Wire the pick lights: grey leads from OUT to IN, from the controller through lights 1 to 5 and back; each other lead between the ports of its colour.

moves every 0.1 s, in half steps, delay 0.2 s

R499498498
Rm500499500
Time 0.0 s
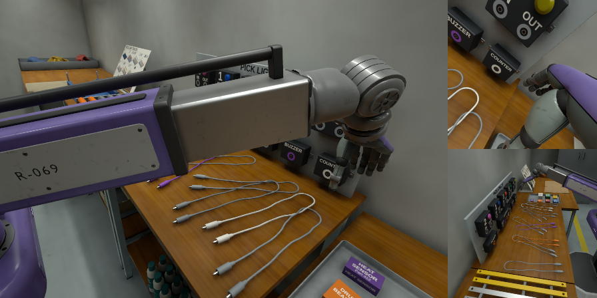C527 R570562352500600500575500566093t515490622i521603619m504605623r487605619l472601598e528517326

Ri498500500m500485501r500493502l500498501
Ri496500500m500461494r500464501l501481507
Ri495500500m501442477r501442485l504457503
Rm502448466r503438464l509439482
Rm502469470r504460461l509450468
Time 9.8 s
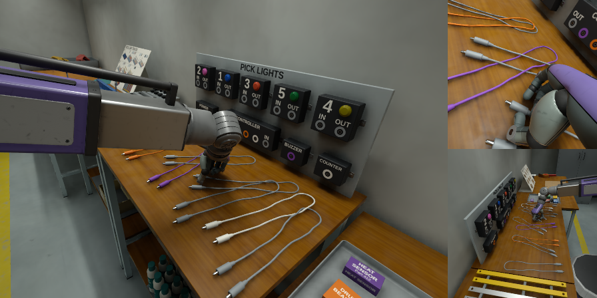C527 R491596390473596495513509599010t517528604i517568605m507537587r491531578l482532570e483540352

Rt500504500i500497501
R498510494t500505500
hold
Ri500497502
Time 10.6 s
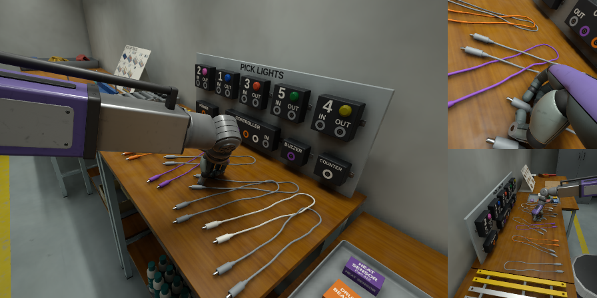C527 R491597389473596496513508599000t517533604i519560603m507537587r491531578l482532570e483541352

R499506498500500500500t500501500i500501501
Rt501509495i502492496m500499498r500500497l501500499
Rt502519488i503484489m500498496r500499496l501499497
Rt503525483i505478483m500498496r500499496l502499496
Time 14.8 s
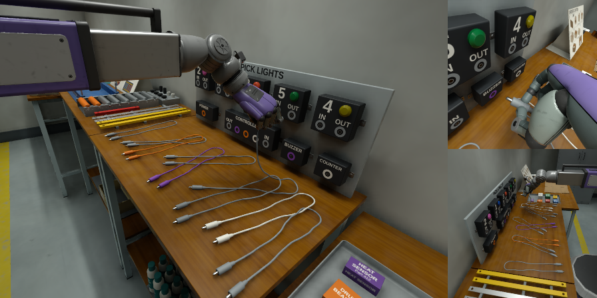C527 R535552396526590536579501439000t518537605i519557603m507533570r492529563l483531556e479509378

R536500521501522497500
R530504519t504524479i505480484
R518504512t503520484i504483488m500499499l501500500
Rt502516487i503487491m500499498r500500498l500500499
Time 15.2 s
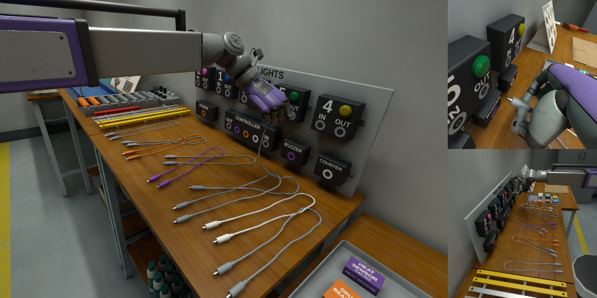C527 R543552400535589530564500423000t518537605i519557603m507533570r492529563l483531556e487509389

Rt501512490i502490494m500499499
Rr500500499l501500500
Rm500501501l501500501
hold
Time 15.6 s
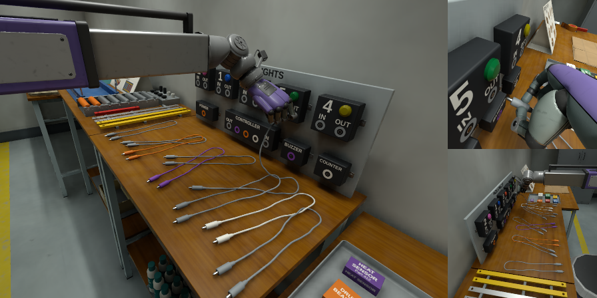C527 R545552402535589530564500423000t518537604i520558603m507532568r492528562l482531555e488509389

hold
R499496496
hold
hold
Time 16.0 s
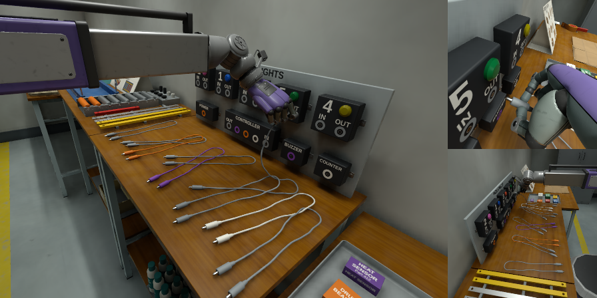C527 R545552402535589530564500423000t518537604i521558604m507532569r492528563l483531555e488509389

hold
R505504504498504501500
R509508510497506502500
R509508510
R505502504498502501500t502512492i501488493l501500502
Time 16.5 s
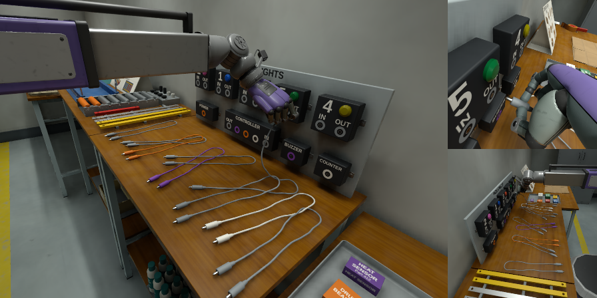C527 R545553402535589528563500422000t518537604i521558604m507532570r492528563l483531555e489510391

hold
hold
R498498497
hold
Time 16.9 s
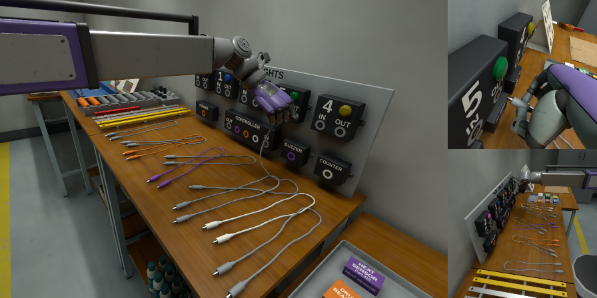C527 R547553403535590527562500421000t518537604i519558604m507532570r492528563l483531556e490510392

R500498500501498502500
R503496505499494503500
R507496507498494504500
R509496506
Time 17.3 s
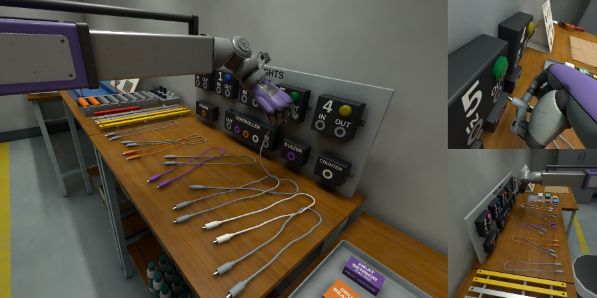C527 R547553403534590527563500422000t518537604i519558604m507532570r492528563l483531556e491510392

R509496506
R508496504
R508494504
R507490503
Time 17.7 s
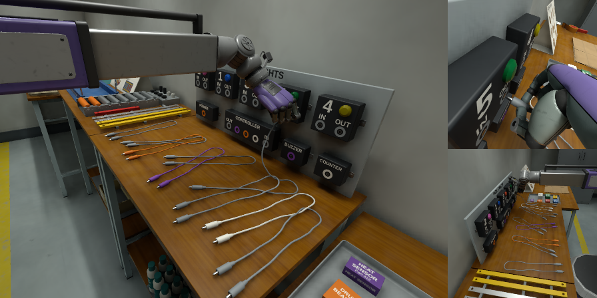C527 R548553405532591527564500423000t518537604i519558604m507532570r492528563l483531556e493509394

R508488504
R507492507t502515490i503486490
R509496510t503517488i504483488
R512498514t504520486i505481486
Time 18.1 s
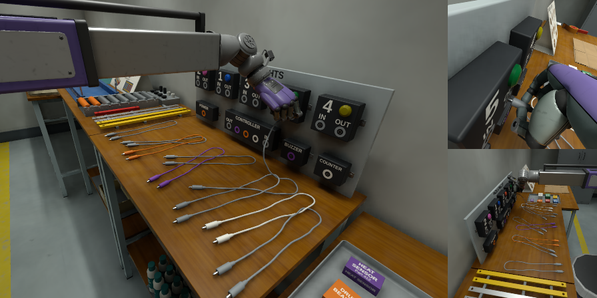C527 R550552406532591527564500423000t517537604i519558604m507532570r492528563l483531556e494508395

R513500515t504522484i505480484
R512500514t505524481i505478482
R508502512t506525479i506478481
Rt506525480
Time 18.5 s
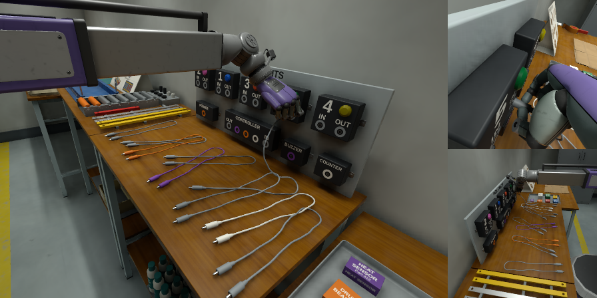C527 R551552407532591527564500423000t516537604i519557603m507532570r492528563l483531556e496508397

hold
hold
hold
hold
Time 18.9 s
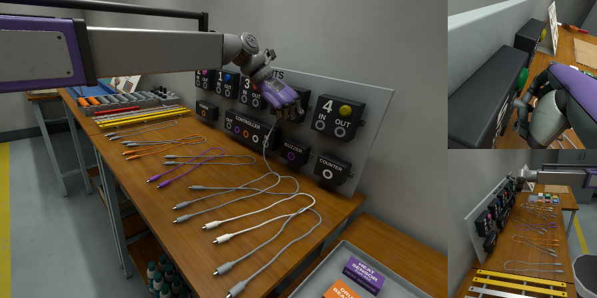C527 R551552407532591527564500423000t516538604i519557603m507532570r492528563l483531556e496508397

R507500510
hold
hold
R507504507
hold
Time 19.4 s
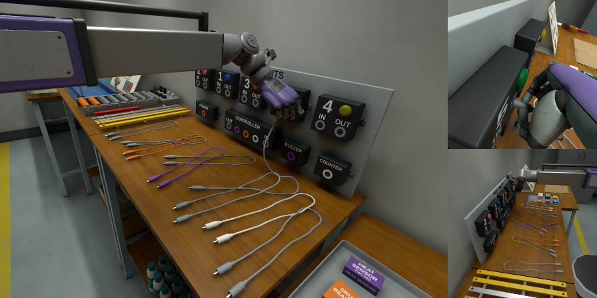C527 R551552407532591527564500423000t516538604i519557603m507532570r492528563l483531556e496508397

R509506506
R507504507
hold
hold
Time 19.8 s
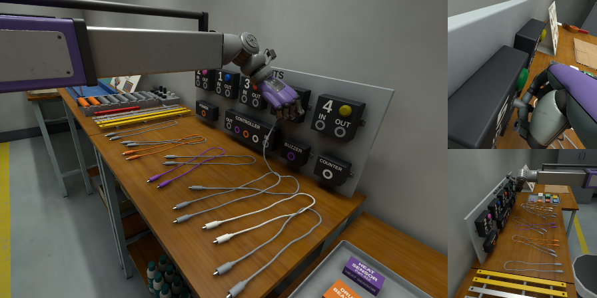C527 R551552407532591527564500423000t516538604i519557603m507532570r492528563l483531556e496508397

R502500503
R499498498
R497498495
hold
Rt504523481i505479483
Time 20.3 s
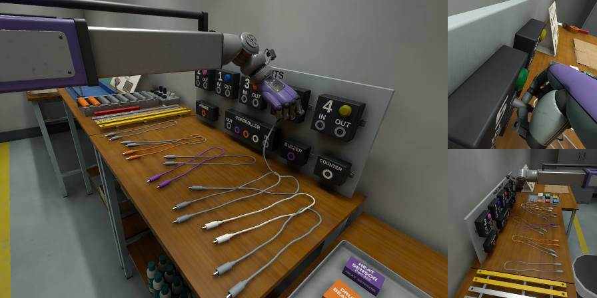C527 R551552407532591527564500423000t517537604i519557603m507532570r492528563l483531556e495508396

Rt503520485i504482487m500500499l500500499
R498498497t502516488i503486490m500499498r500500498
Rt502512491i502489493m500499499
Rr500500499l501500501
R499498498m500501501
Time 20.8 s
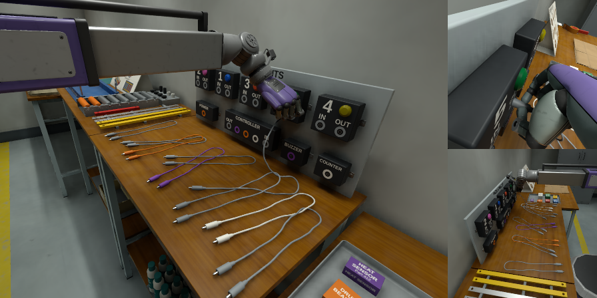C527 R551552407532591527564500423000t517537604i520557603m507532569r492528563l483531555e495508396

R501498502
Rt500506496i500494497m500500501
Rt501500500i499500500m500499499l500500499
Rt500499500i500501500
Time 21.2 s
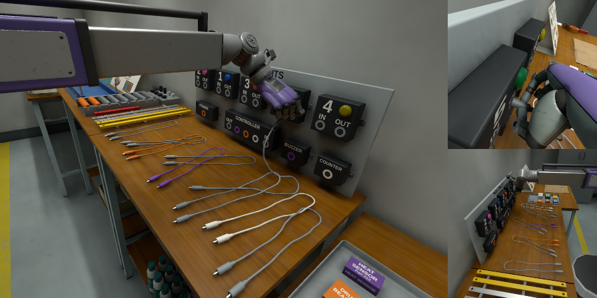C527 R551552407532591527564500423000t517537604i520558603m507532569r492528563l483531555e495508396

hold
Rt500499500
Rt500498500i500501500
Rt501495500i500504501m500500501r500500501l500500501
Rt500492500i499507502m500502509r499501505l500500505
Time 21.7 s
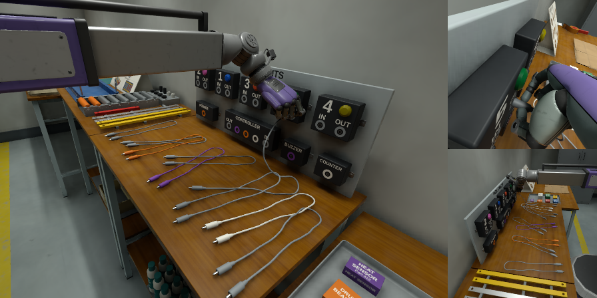C527 R551552407532591527564500423000t517535605i520560603m507531568r492528562l483531554e495508396

Rt501495500i499507502r499500506l500501508
Rt500498500i498503501m500502509r499502511l500501511
Ri498500500m499503509r500502507l500500506
Rt500501499m499503509r500501504l500501508
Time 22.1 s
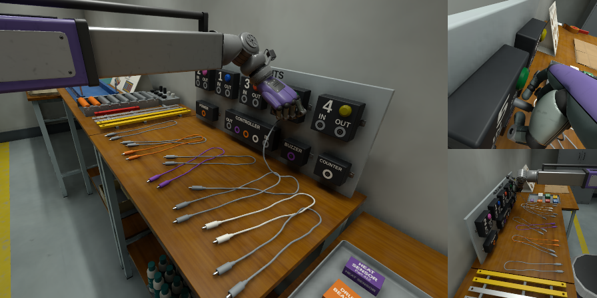C527 R551552407532591527564500423006t518529605i519567605m507533577r492529569l482531561e495508396

R493494493r500501503l500501506
R482486483r500501503
R471478471500492500500m500501502r500501503
R465476463501478502500
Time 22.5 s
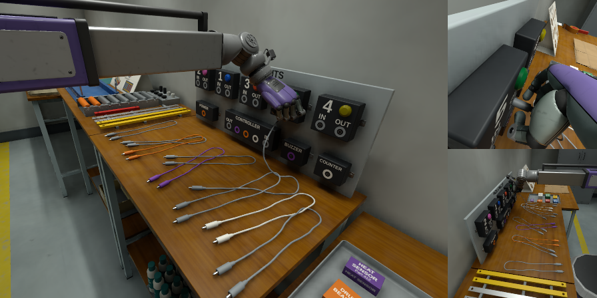C527 R550551406532591527564500423006t518530604i518566605m506536585r492531576l482532569e494507395

R460478455501462504500
R458484449499450506500
R454490446497444507500
R455500451497440507500
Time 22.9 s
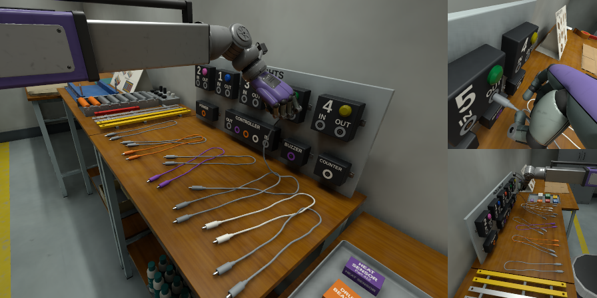C527 R542547399524591533579502439006t517530604i518566605m506536586r492531578l482532570e487504381

R455508458497438507500
R457516464496436505500
R458520470496436505500
R460524476494436506500
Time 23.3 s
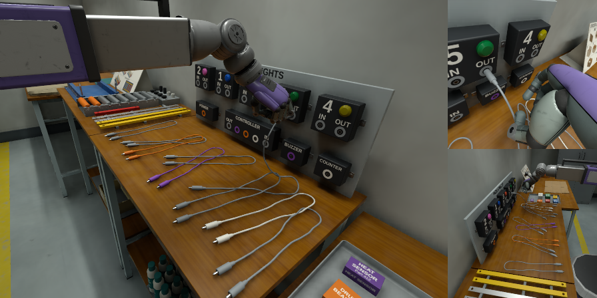C527 R533549391506593537597504475006t517530604i518566605m506536586r492531578l482532570e481504362

R461526481494436506500
R462528482493436504500
R461528485493436504500
R461528485492436503500
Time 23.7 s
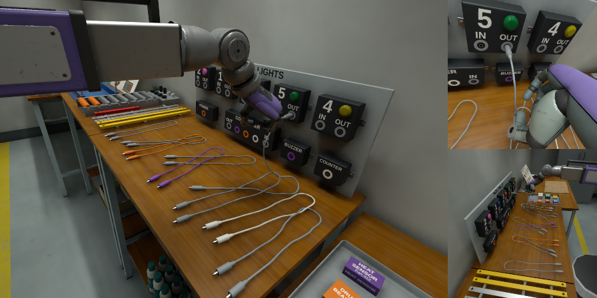C527 R525554387488594532598507516006t517530604i518566605m506536586r492531578l482532570e482507351

R462528487494436502500
R462530487494436502500
R462532487494436502500
R462534487491436501500
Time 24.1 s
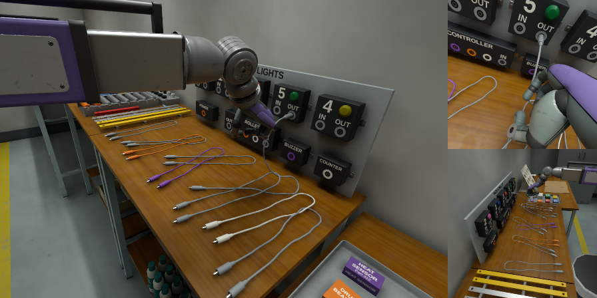C527 R517560384476595520583509555006t517530604i518566605m506536586r492531578l482532570e485510345

R462534487493436500500
R462536487492436498500
R463540484493436497500
R464542486493436497500
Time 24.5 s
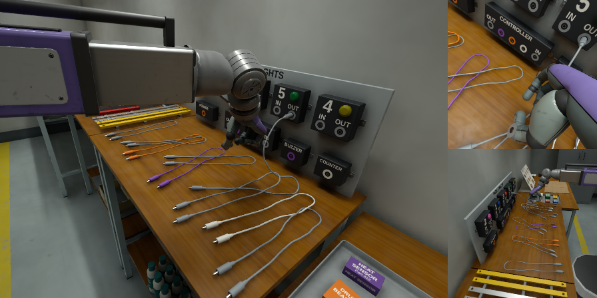C527 R510567382472596503553513584006t517530604i518566605m506536586r492531578l482532570e489515344

R467544486494440499500
R468546488494444499500
R469542487496452498500
R471536489496460498500
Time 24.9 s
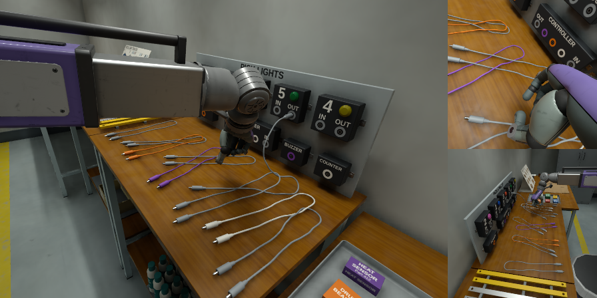C527 R503576379475596489516516597006t517530604i518566605m506536586r492531578l482532570e492522346

R472532487496472498500
R474526486
R479518487500496500500
R488508493
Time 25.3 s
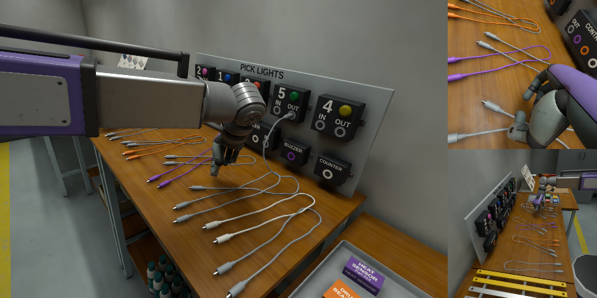C527 R498582376480596482496518598006t517530604i518566605m506536586r492531578l482532570e490527347

hold
hold
hold
hold
R486512497t500501501i500498500
